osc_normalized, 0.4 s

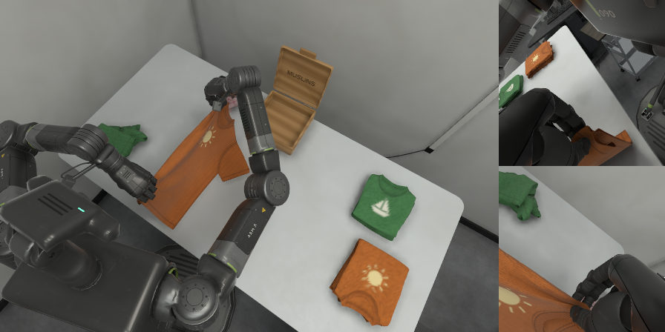R 636 -62 214, 0 0 -100, 34 94 0, 2, tips 17 43 123, 21 59 126, 4 59 125, -12 53 122, -27 55 109. L 275 54 215, 0 0 -100, 32 95 0, 0, tips 14 -46 121, 18 -60 125, 3 -57 124, -12 -54 122, -28 -55 109. Base. Camera 91 -338 1072, 39 12 -91, 28 -96 -1

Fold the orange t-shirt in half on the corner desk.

[0.007, -0.014, 0.346, 0.000, 0.000, 0.000, 1.00, 0.000, 0.000, 0.000, 0.000, 0.000, 0.000, 0.000, 0.000, 0.000, 0.000, 0.000, 0.000, 0.000, 0.000, 0.000, 0.001, -0.007, 0.341, 0.000, 0.000, 0.000, 1.00, 0.000, 0.000, 0.000, 0.000, 0.000, 0.000, 0.000, 0.000, 0.000, 0.000, 0.000, 0.000, 0.000, 0.000, 0.000, 0.000, 0.000, 0.000]
